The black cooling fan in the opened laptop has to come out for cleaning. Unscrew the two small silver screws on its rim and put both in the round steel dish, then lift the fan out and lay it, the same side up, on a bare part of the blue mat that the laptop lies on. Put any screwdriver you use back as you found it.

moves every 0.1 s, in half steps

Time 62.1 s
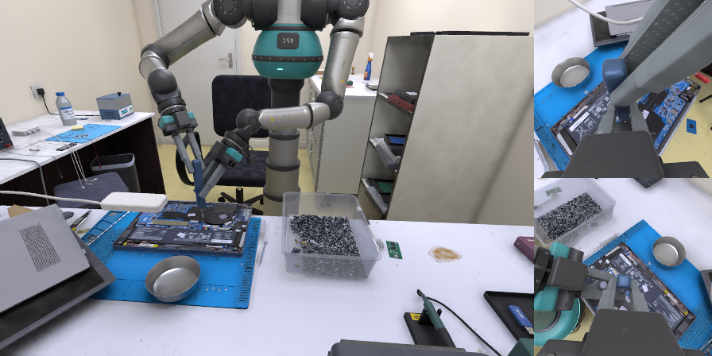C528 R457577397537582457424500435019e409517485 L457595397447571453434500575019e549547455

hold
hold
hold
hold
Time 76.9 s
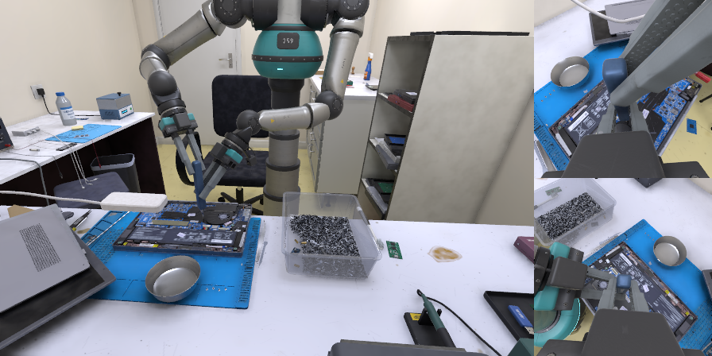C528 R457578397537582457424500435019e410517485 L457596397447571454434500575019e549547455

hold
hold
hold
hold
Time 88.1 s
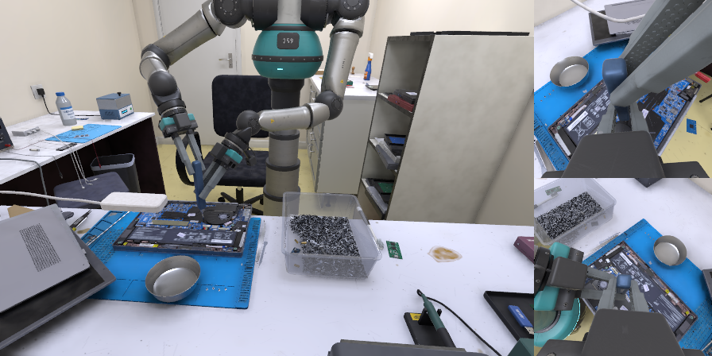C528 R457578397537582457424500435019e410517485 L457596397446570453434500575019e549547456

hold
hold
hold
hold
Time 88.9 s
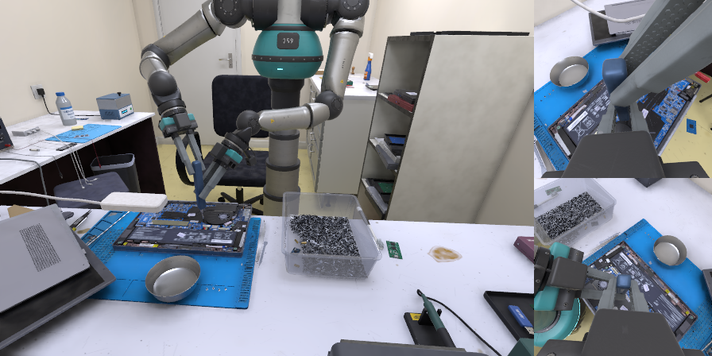C528 R456578397537582457424500435019e410517485 L457597397446570454434500575019e549547456

hold
hold
hold
hold
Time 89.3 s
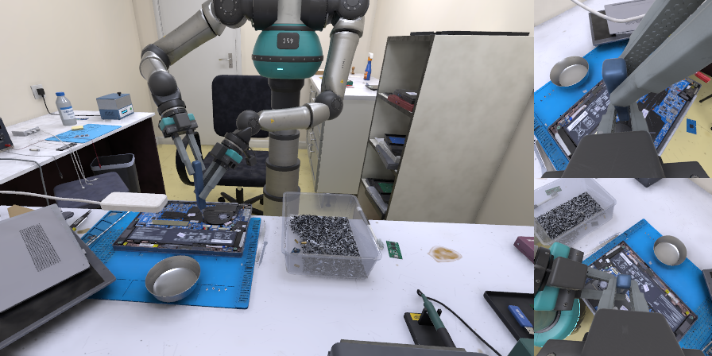C528 R457578397537582457424500435019e410517485 L457596397446570453434500575019e549547456

hold
hold
hold
hold
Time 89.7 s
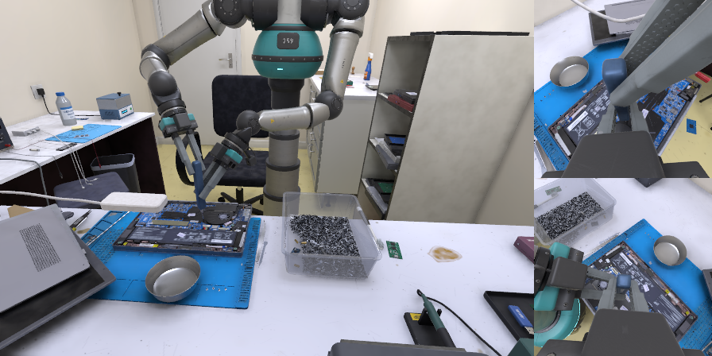C528 R457578397537582457424500435019e410517485 L457596397446571454434500575019e549547456

hold
hold
hold
hold
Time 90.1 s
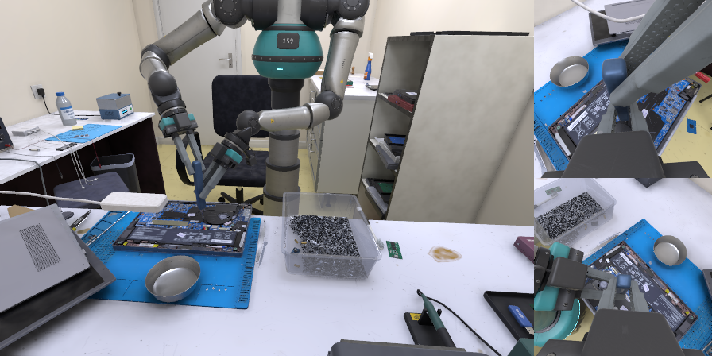C528 R457578397537582457424500435019e410517485 L457596397446571453434500575019e549547456

hold
L500502500
hold
R500500500
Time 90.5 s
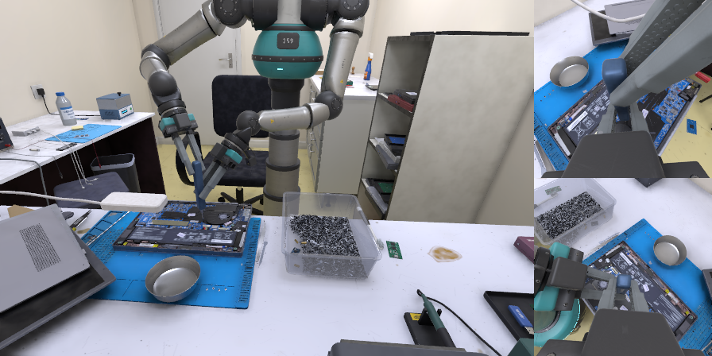C528 R456578397537582457424500435019e410517485 L457596397446570453434500575019e549547456

hold
hold
hold
hold
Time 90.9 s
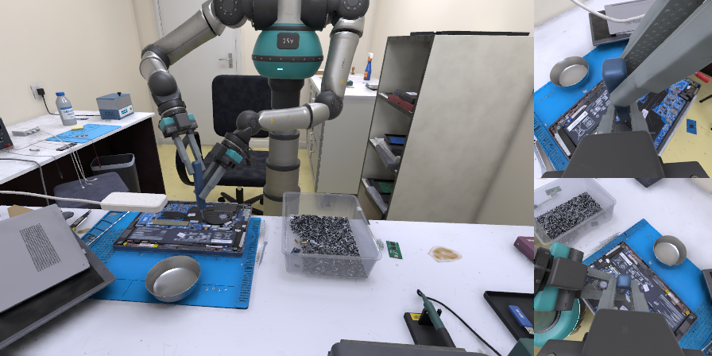C528 R456578397537582457424500435019e410517485 L457596397446570453434500575019e549547456

hold
hold
hold
hold
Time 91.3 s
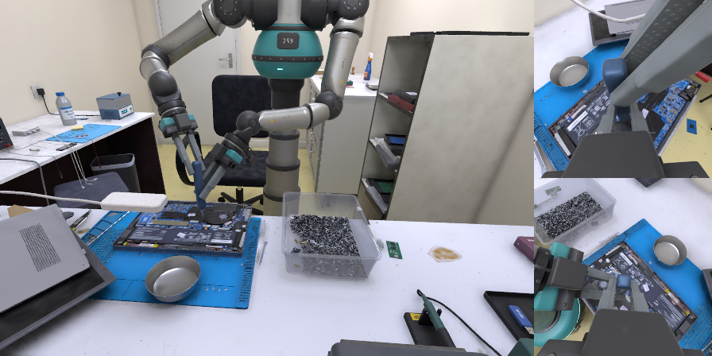C528 R456578397537582457424500435019e410517485 L457597397446570453434500575019e549547456

hold
hold
hold
hold
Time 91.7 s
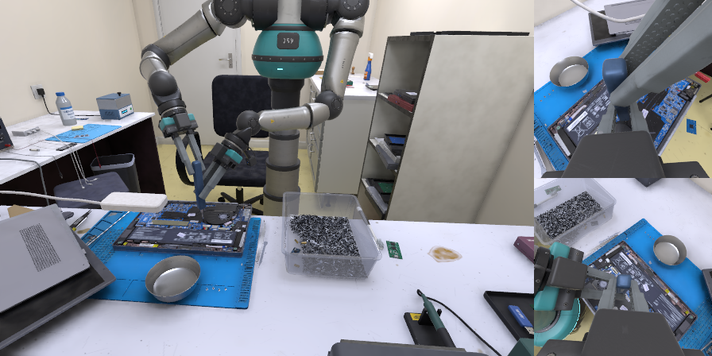C528 R456578397537582457424500435019e410517485 L457596397446570454434500575019e549547456

hold
hold
hold
hold
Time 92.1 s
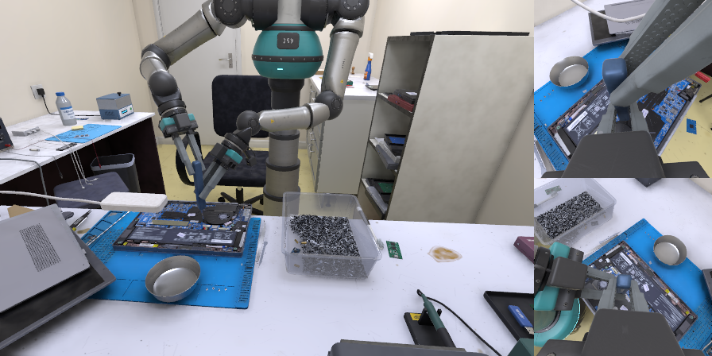C528 R456578397537582457424500435019e410517485 L457597397446570454434500575019e549547456

hold
hold
hold
hold
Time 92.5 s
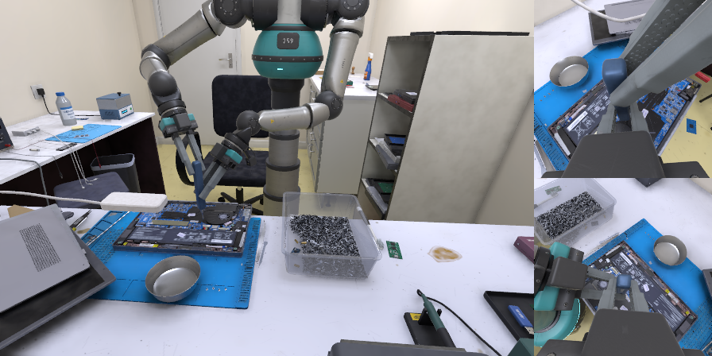C528 R456578397537582457424500435019e410517485 L457597397446571454434500575019e549547456

hold
hold
hold
hold
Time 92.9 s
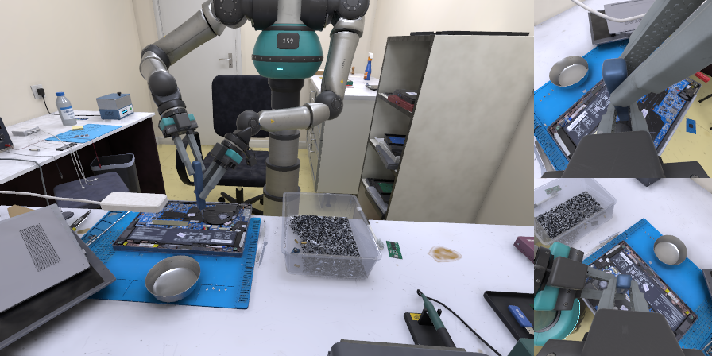C528 R456578397537582457424500435019e410517485 L457597397446571454434500575019e549547456

hold
hold
hold
hold
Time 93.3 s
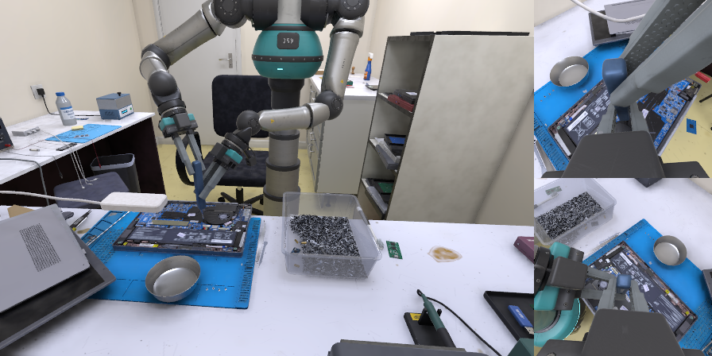C528 R457578397537582457424500435019e410517485 L457596397446570454434500575019e549547456

hold
hold
hold
hold
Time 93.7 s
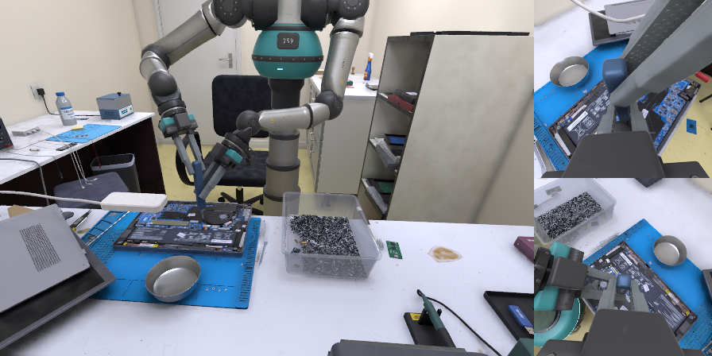C528 R457578397537582457424500435019e410517485 L457596397446570453434500575019e549547456

hold
hold
hold
hold
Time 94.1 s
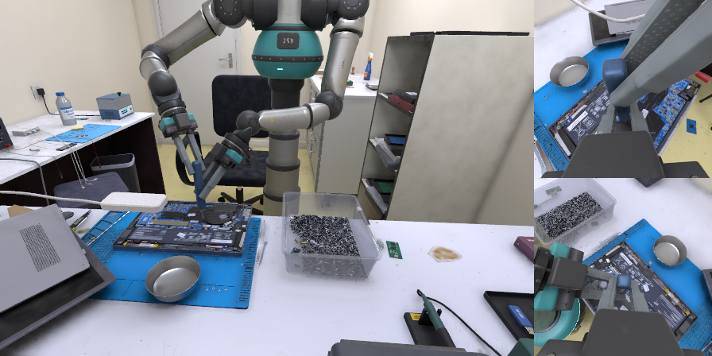C528 R457578397537582457424500435019e410517485 L457596397446570453434500575019e549547456

hold
hold
hold
hold
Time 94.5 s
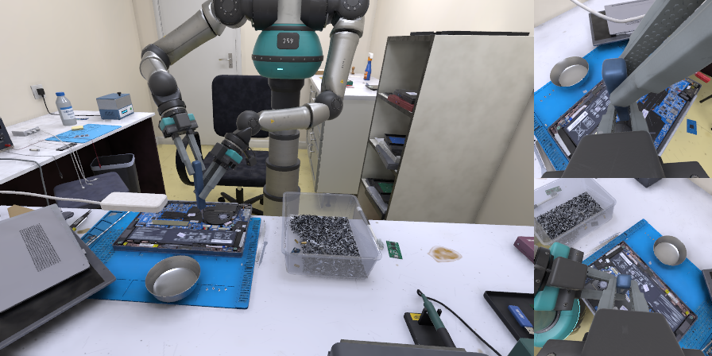C528 R457578397537582457424500435019e410517485 L457596397446570453434500575019e549547456

hold
hold
hold
hold
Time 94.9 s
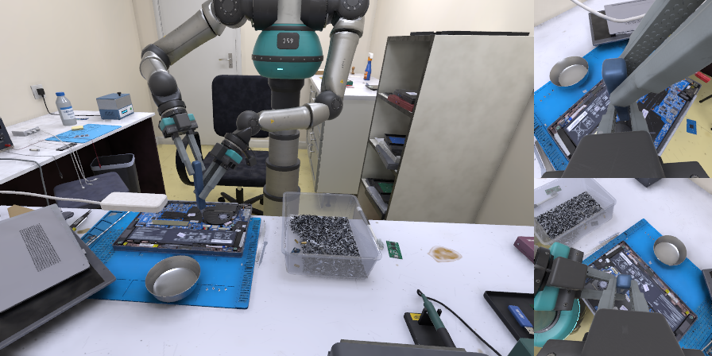C528 R456578397537582457424500435019e410517485 L457597397446570453434500575019e549547456

hold
hold
hold
hold
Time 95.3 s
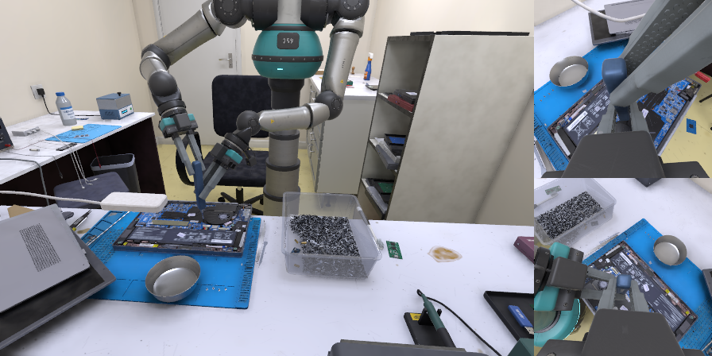C528 R456578397537582457424500435019e410517485 L457597397446570454434500575019e549547456

hold
hold
hold
hold
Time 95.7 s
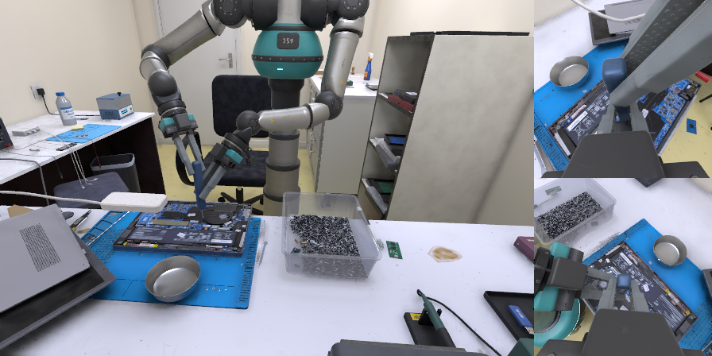C528 R457578397537582457424500435019e410517485 L457597397446571454434500575019e549547456

hold
hold
hold
hold
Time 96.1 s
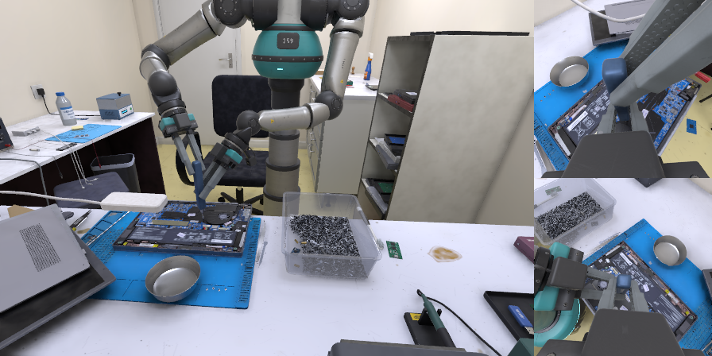C528 R457578397537582457424500435019e410517485 L457596397446570453434500575019e549547456

hold
hold
hold
hold
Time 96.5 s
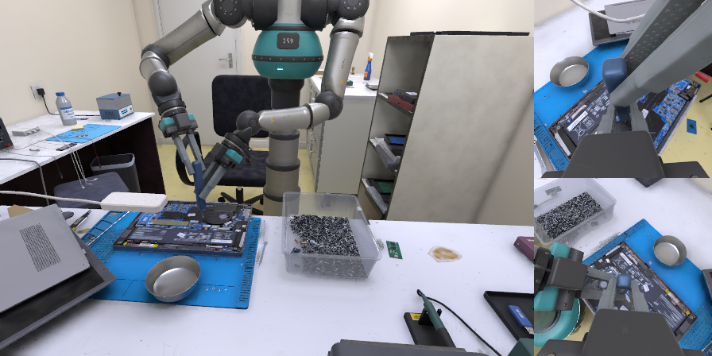C528 R457578397537582457424500435019e410517485 L457596397446570453434500575019e549547456

hold
hold
hold
hold
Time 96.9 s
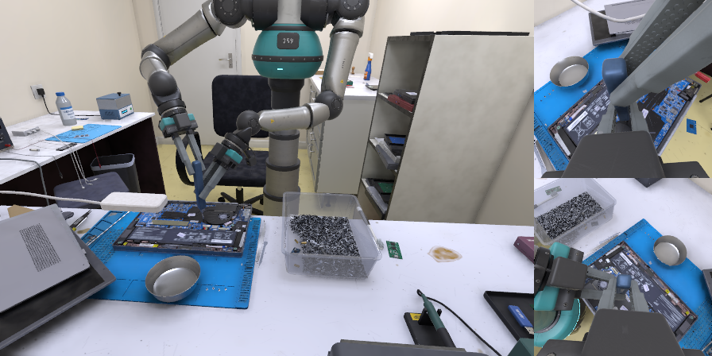C528 R457578397537582457424500435019e410517485 L457596397446570453434500575019e549547456

hold
hold
hold
hold
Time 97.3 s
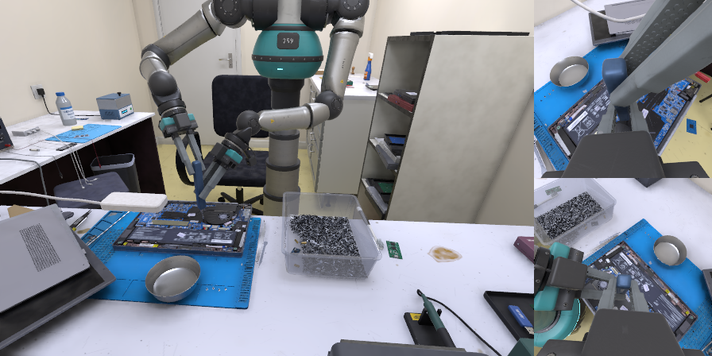C528 R457578397537582457424500435019e410517485 L457596397446570453434500575019e549547456

hold
hold
hold
hold
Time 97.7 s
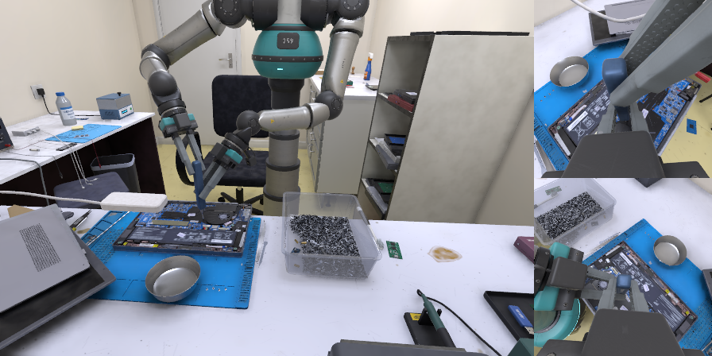C528 R457578397537582457424500435019e410517485 L457596397446570453434500575019e549547456

hold
hold
hold
hold
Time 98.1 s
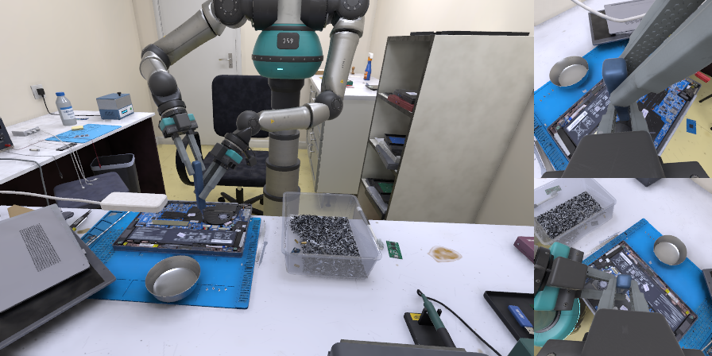C528 R456578397537582457424500435019e410517485 L457597397446570453434500575019e549547456

hold
hold
hold
hold
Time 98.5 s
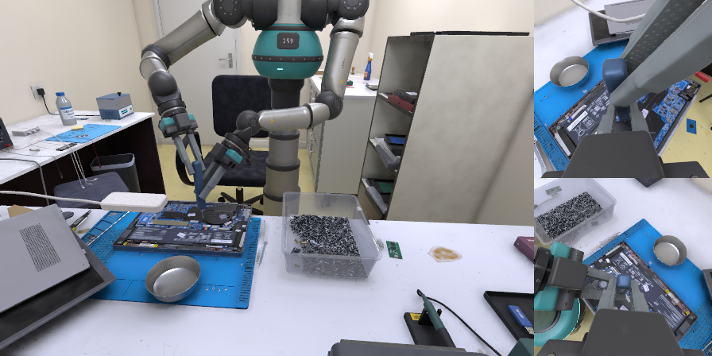C528 R457578397537582457424500435019e410517485 L457596397446570453434500575019e549547456

hold
hold
L500502500
R500502500
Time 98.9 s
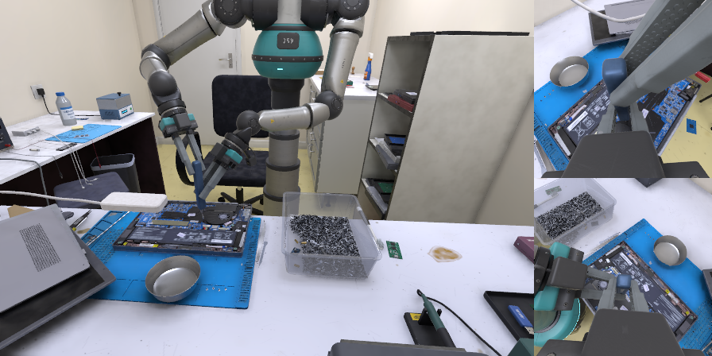C528 R457578397537582457424500435019e410517485 L457597397446570454434500575019e549547456

L500504500
R498504500
hold
hold
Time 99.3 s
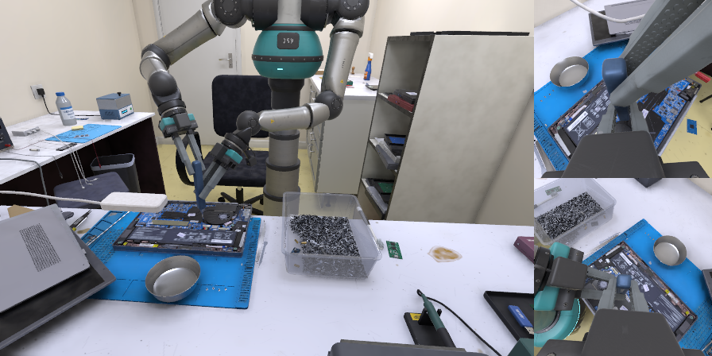C528 R456578397537582457424500435019e409517485 L457597397446570453434500575019e549547456

hold
R500504500
hold
hold
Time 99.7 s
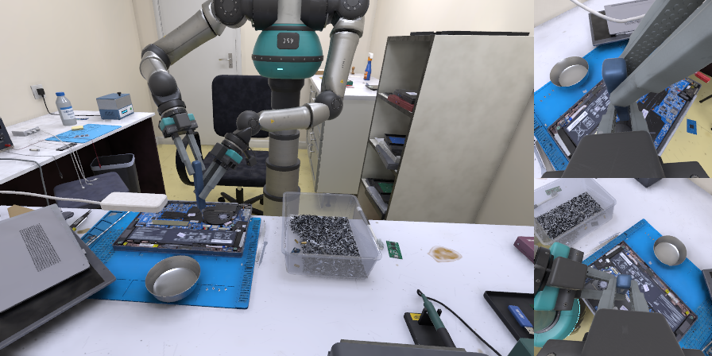C528 R456578397537582457424500435019e410517485 L457597397446570453434500575019e549547456

hold
hold
hold
L500504500
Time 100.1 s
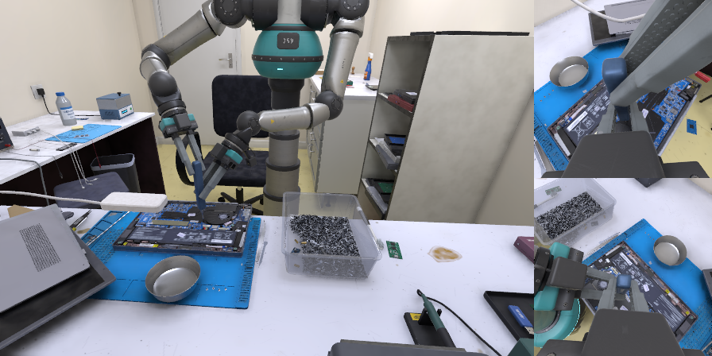C528 R457578397537582457424500435019e410517485 L457597397446570453434500575019e549547456

hold
hold
hold
hold
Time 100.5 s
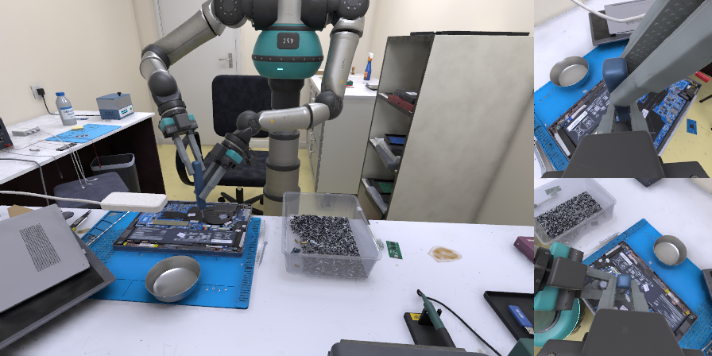C528 R456578397537582457424500435019e410517485 L457597397446570453434500575019e549547456

hold
hold
R500504500 L500504500
R500506500 L500506500
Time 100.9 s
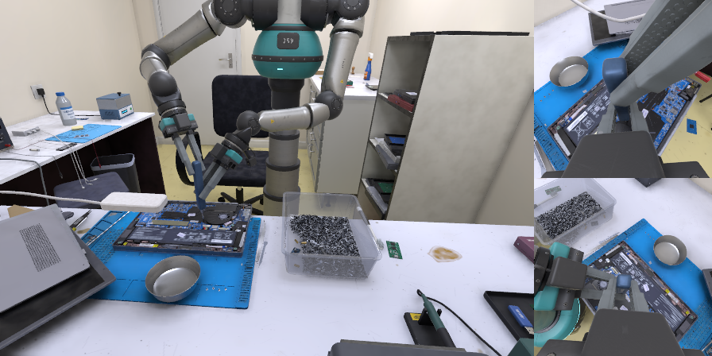C528 R456578397537582457424500435019e410517485 L457597397446570453434500575019e549547456

L500508500
R500508498
hold
hold
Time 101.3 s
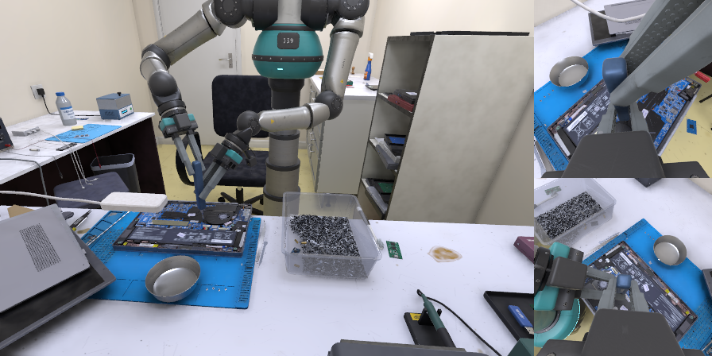C528 R456578397537582457424500435019e410517485 L457597397446570453434500576019e549547456

R500508500
hold
hold
hold
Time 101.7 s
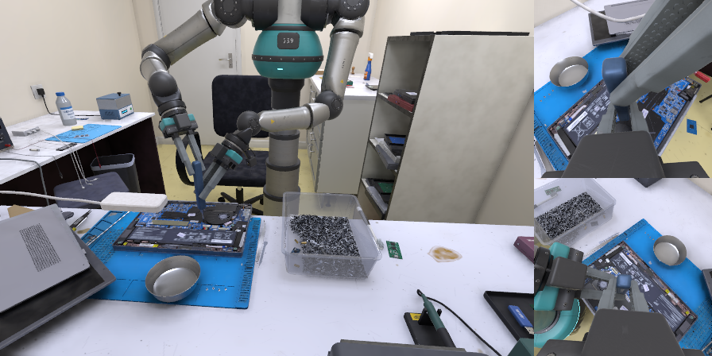C528 R456578397537582456424500435019e410517485 L457597397446570453434500576019e549547456

hold
hold
hold
hold
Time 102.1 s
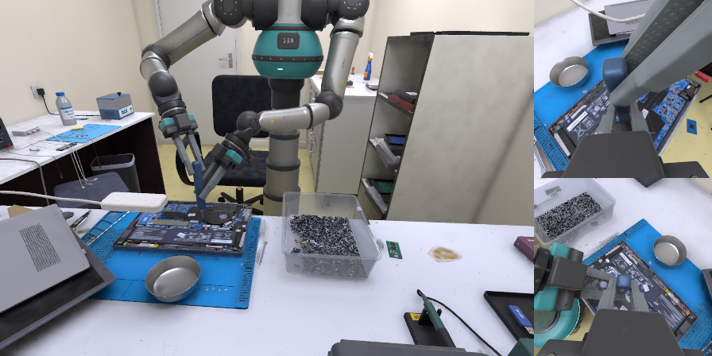C528 R456578397537582456424500435019e410517485 L457597397446570453434500576019e549547456

hold
hold
hold
hold
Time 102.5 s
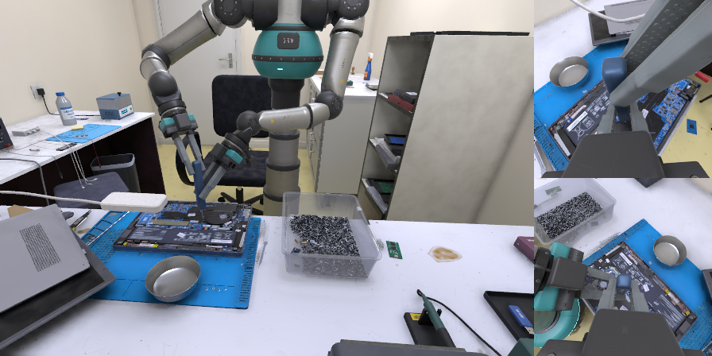C528 R457578397537582456424500435019e410517485 L457597397446570453434500576019e549547456

hold
hold
hold
hold
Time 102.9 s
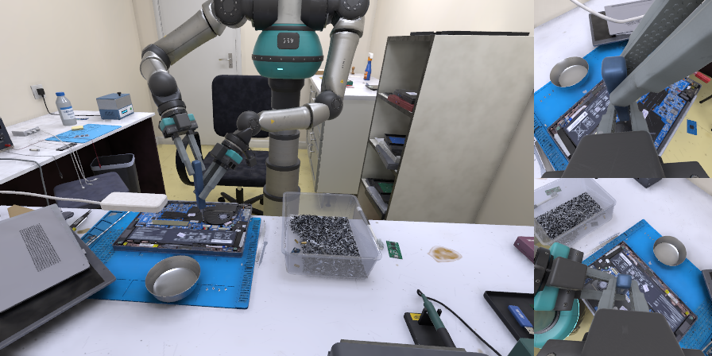C528 R457578397537582456424500435019e410517485 L457597397446570453434500575019e549547456

hold
hold
hold
hold
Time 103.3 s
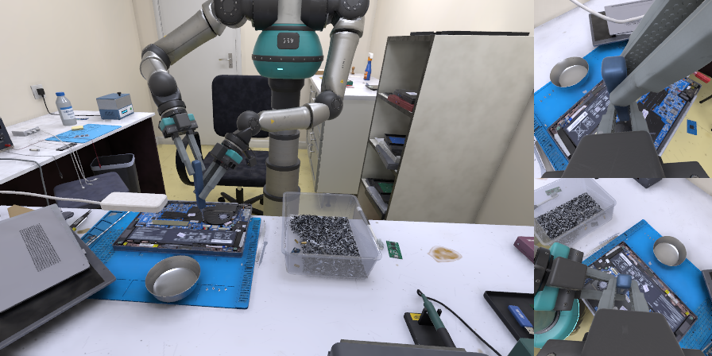C528 R457578397538582456424500435019e410517485 L457597397446570453434500575019e549547456

hold
hold
hold
L502512500
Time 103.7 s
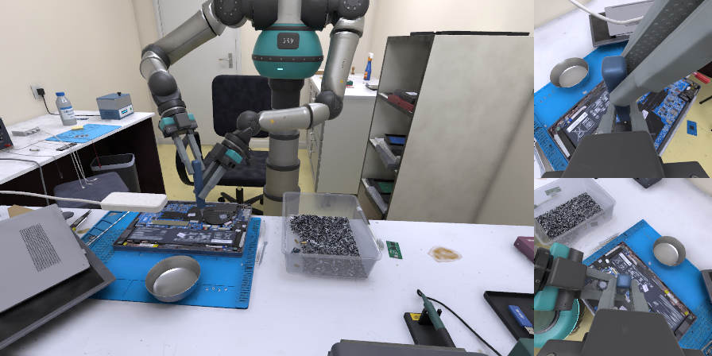C528 R456578397537582456424499435019e409517485 L457596397446569453434500575019e549547456

hold
hold
hold
hold
